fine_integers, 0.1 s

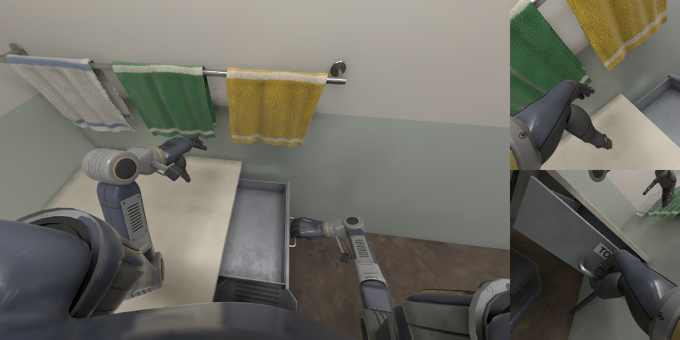R 323 -128 689, -1 42 -91, -4 91 42, 0, tips 15 47 121, 19 54 126, 5 48 123, -12 51 122, -28 61 109. L 411 252 1022, 23 -13 -96, -96 16 -25, 96, tips 15 12 123, 21 -105 124, 4 -106 125, -13 -107 122, -28 -104 102. Base. Head 9 54. Camera 104 12 1455, 58 9 -81, 15 -99 0
32323,-12810,68875,622,-30652,-6721,0,1451,4703,12124,1859,5416,12578,452,4822,12343,-1198,5140,12210,-2843,6083,10936,41050,25166,102221,-19402,23184,-3778,9600,1465,1233,12255,2081,-10543,12430,418,-10620,12528,-1276,-10705,12189,-2793,-10450,10213,0,0,0,1493,9485

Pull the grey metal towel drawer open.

32373,-13477,68936,470,-30675,-6758,0,1800,6668,11126,1979,3473,11701,449,4495,12131,-1145,4815,12078,-2650,5753,10896,41035,25131,102235,-19405,23185,-3782,9600,1469,1252,12249,2076,-10566,12423,424,-10639,12525,-1270,-10701,12193,-2798,-10400,10258,1,0,0,1490,9488
